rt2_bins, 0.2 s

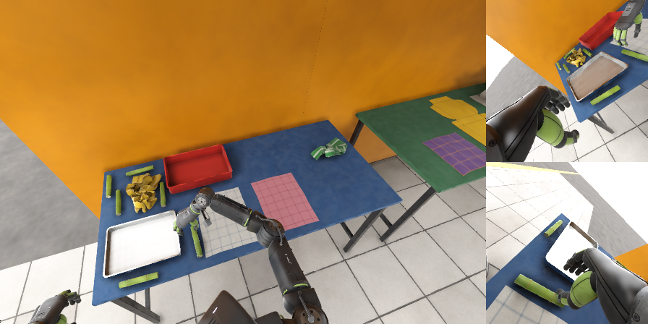R 540 71 926, 0 1 -100, -1 100 1, 43, tips 15 20 124, 21 77 125, 4 80 125, -12 81 122, -27 83 109. L 306 441 1077, 5 -1 -100, -100 3 -5, 50, tips 15 -15 124, 21 -80 126, 4 -80 125, -12 -79 122, -27 -81 109. Base. Camera 11 -23 1909, 64 -20 -74, -32 -95 -2

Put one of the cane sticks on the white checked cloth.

0 128 128 123 128 128 128 118 128 128 128 128 128 128 128 128 128 128 128 128 128 128 128 150 110 112 128 124 128 137 128 130 128 128 128 128 128 130 128 128 128 128 128 128 128 128 128 128
